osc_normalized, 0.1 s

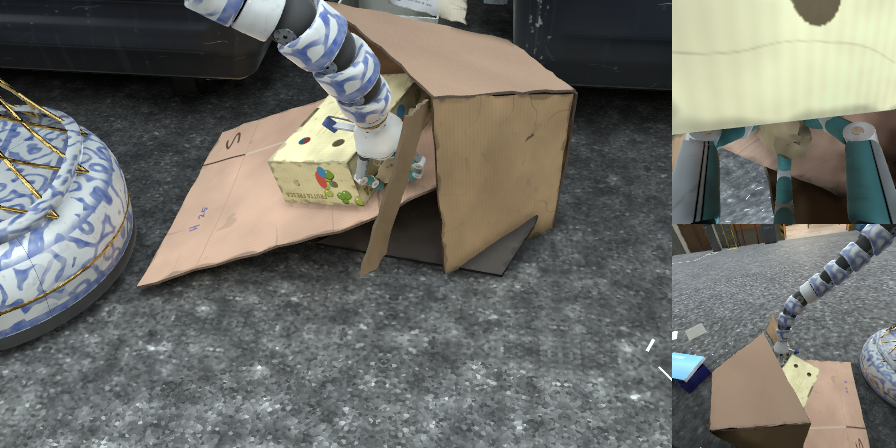R 790 -65 207, 27 31 -91, 80 45 39, 53, tips 0 -35 146, 29 17 146, -30 18 145. Camera 654 -1268 1034, 2 79 -62, 100 -5 -3

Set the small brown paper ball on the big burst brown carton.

[0.000, 0.000, 0.000, 0.000, 0.000, 0.000, 0.45, 0.000, -0.019, 0.003, 0.022, 0.010, 0.003, -0.019, 0.016, 0.003]
